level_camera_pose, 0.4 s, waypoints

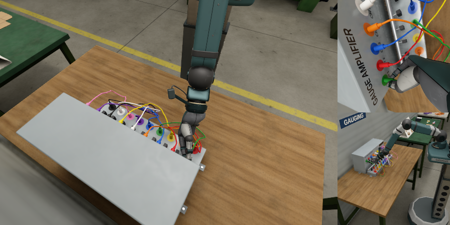R 49 463 149, -1 12 -99, -19 97 12, 0, tips 14 37 124, 16 58 126, 7 45 63. Camera 1447, -1 83 55, 100 1 0
R512616287499512401481597512000t500500500i500500500m500500500

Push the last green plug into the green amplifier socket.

R512615289500511401480597511006t500496500i500504500m500499501
